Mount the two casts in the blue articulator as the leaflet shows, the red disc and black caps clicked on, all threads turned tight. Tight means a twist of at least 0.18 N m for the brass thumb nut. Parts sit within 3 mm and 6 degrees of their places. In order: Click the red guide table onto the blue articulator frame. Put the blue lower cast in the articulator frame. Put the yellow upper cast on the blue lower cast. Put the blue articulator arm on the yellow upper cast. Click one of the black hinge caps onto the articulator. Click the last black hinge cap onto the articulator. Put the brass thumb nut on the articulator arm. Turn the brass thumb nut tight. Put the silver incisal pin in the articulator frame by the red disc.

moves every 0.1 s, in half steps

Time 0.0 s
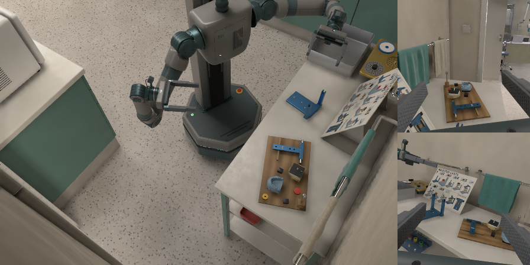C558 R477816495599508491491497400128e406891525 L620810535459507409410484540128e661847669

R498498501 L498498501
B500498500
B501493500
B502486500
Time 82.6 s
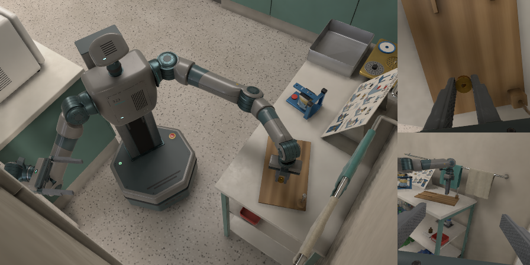C558 R356816402599508492492497400128e285891431 L569873418499600497596500473026e537822497

L620462594487480502500
L612456599484478502500
L598450610486478500500
L580448622486476500500
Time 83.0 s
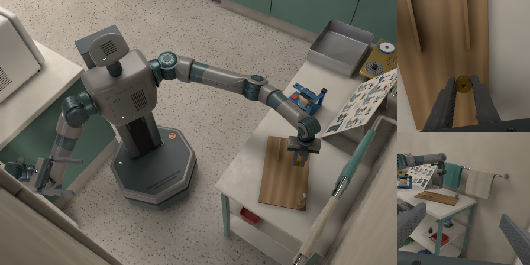C558 R356816402599508492492497400128e285891431 L589867435498599489599500485026e543819511

L565452636490474500500
L554456645494474502500
L546460651501474502500
L538462654506474501500
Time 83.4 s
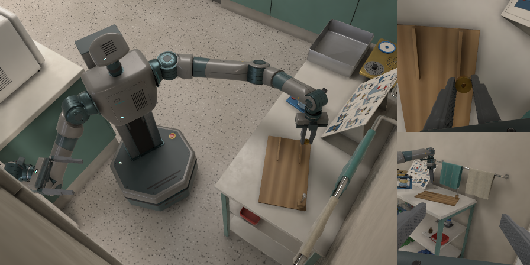C558 R356815402599508492492497400128e285891431 L599859459500599484600500501026e548818533

L534466658511474502500
L530468660516474501500
L529470661517476503500
L529472661517476503500
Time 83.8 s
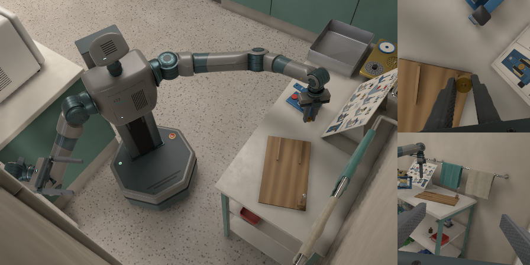C558 R356816402599508492492497400128e285891431 L605854486502600491599500516026e548816549

L527474662515478504500
L526478661512480504500
L523486650510484503500
L519494634506486501500
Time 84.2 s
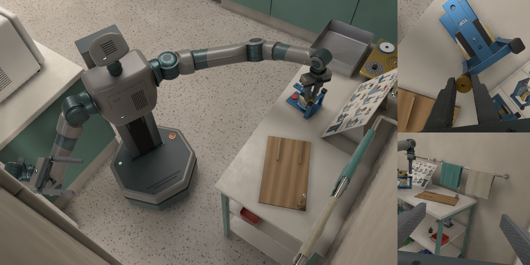C558 R356816402599508492492497400128e285891431 L610850514500600499596500528026e547814563

L514502606504490499500
L509512575
L504520544502496499500
L499528520500498500500
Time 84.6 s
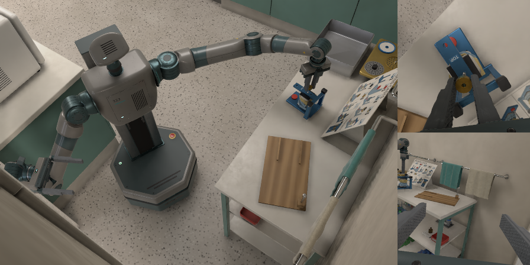C558 R356815402599508492492497400128e285891431 L612852528500600500595500532026e545814572

L499524508
hold
hold
L497498500
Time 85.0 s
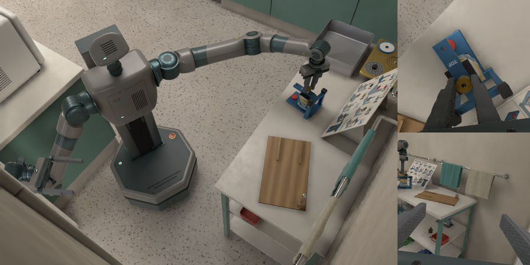C558 R356816402599508492492497400128e285891431 L612856529500600500594500533026e545815574

hold
hold
hold
L497496500
L496494498
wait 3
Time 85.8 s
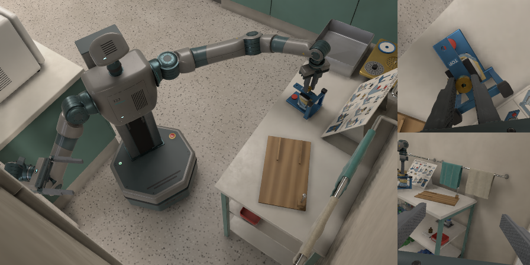C558 R356816402599508492492497400128e285891431 L612856529500600500594500533026e545815574

L497502500
L498508497
L498512497
L497512500
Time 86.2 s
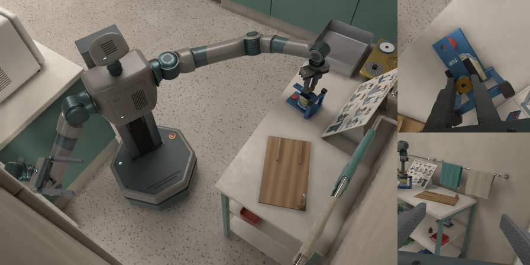C558 R356816402599508492492497400128e285891431 L612857528500600500594500533026e545815574

L498510501
L497508502
L497506500
L497506500
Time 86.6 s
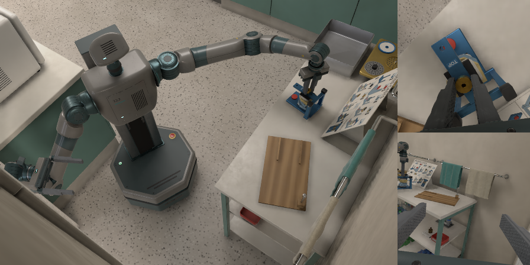C558 R356815402599508492492497400128e285891431 L612859529500600500594500533026e545816574

hold
hold
L498500501500548500500
L498500501500594500500
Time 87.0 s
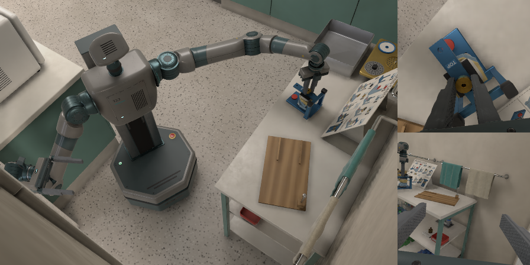C558 R356816402599508492492497400128e285891431 L612859529500600500598500520026e545816574

L497500500500628500500
L497500500500640500500
L496500501500644500500
L496500501500644500500
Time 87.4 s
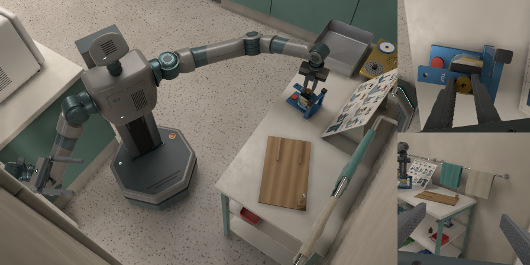C558 R356816402599508492492497400128e285891431 L612859528500600500582500442026e545816574

L496500501500644500500
L498500501500644500500
L498500501498644501500
Re500502500 L498500501498644501500e500494500
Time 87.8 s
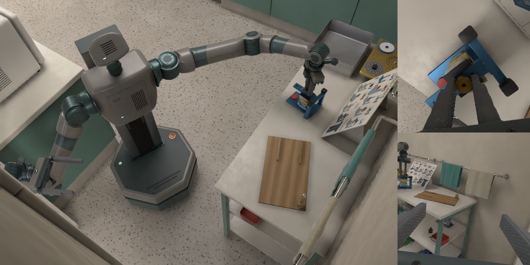C558 R356816402599508492492497400128e285891431 L612859528500600500511500401026e545816574

L498500501500642500500
L497500502500642500500
L497500502500628500500
L497500502500600500500
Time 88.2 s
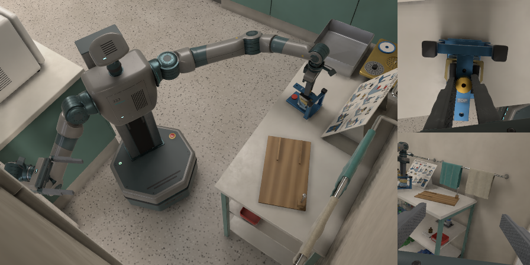C558 R356816402599508492492497400128e285891431 L612860528500600500436500423026e544815575

L498500501500572500500
L498500501500556500500
L498500501501550502500
L498500501500548500500
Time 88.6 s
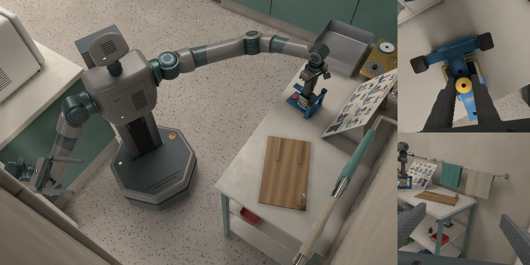C558 R356816402599508492492497400128e285891431 L612860528500600500414500449026e544815575

L497500502500548500500
L497500502500548500500
L497500502500548500500
L498500501500548500500
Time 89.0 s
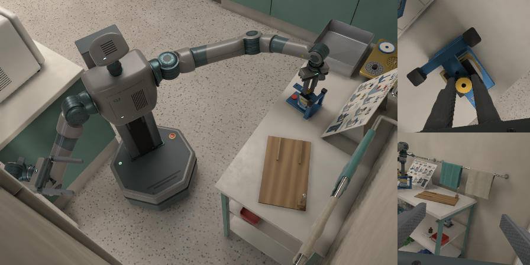C558 R356816402599508492492497400128e285891431 L612860528500600500403500476026e544815575

L498500501500548500500
L498500501501546502500
L498500501500546500500
L498500501500548500500
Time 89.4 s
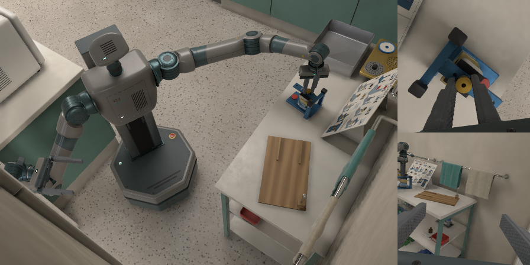C558 R356816402599508492492497400128e285891431 L612860528500600500400500503026e544815575

L497500502500548500500
L497500502500548500500
L498500501500548500500
L498500501500548500500
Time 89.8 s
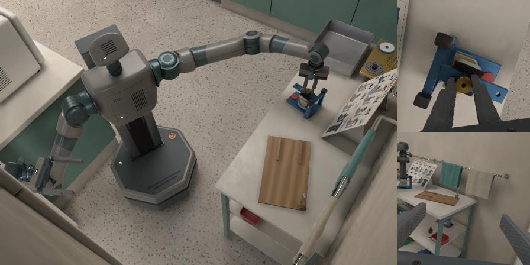C558 R356816402599508492492497400128e285891431 L612860528500600500405500531026e544815575

L498500501500548500500
L498500501500564500500
L498500501500594500500
L498500501500620500500
